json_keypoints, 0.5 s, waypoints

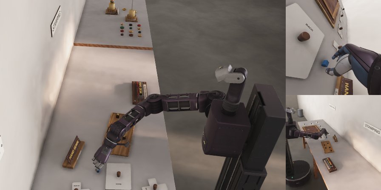R 606 102 821, 38 -6 -92, 19 98 1, 21, tips 13 16 105, 13 63 106, 5 37 62, -8 33 55, -18 33 50. Base. Camera 427 1104 1983, 1 -81 -58, -99 -7 9
{"arm": {"points": [560.4, 109.1, 932.3, 601.7, 81.6, 821.2, 609.6, 122.0, 821.7], "thumb": [12.7, 16.2, 104.6], "index": [12.5, 63.1, 105.7], "middle": [5.2, 36.8, 62.0], "ring": [-8.0, 33.4, 55.3], "little": [-17.7, 32.7, 50.0]}, "base": [0.0, 0.0, 0.000]}

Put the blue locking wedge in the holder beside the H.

{"arm": {"points": [558.3, 105.7, 922.7, 602.0, 85.6, 811.5, 606.4, 118.2, 812.2], "thumb": [12.7, 21.2, 104.6], "index": [12.5, 56.1, 105.7], "middle": [5.2, 37.3, 61.6], "ring": [-8.1, 33.4, 55.4], "little": [-17.3, 32.8, 49.3]}, "base": [0.0, 0.1, 0.000]}
